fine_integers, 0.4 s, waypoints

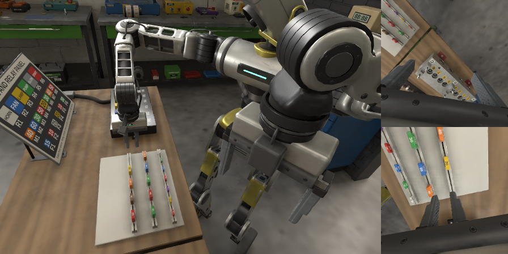R 375 -274 89, 0 0 -100, 83 -55 0, 22. L 464 192 368, 0 0 -100, 0 100 0, 110. Base. Camera 695 229 634, -62 -48 -62, -65 75 8
37542,-27398,8934,27650,14827,-35,2196,46415,19178,36805,1,-31415,-11,11000,0,0,0

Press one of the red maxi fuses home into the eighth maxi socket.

42965,-12922,7655,27680,14846,26,2196,46415,19188,36798,1,-31413,4,11000,0,1,1
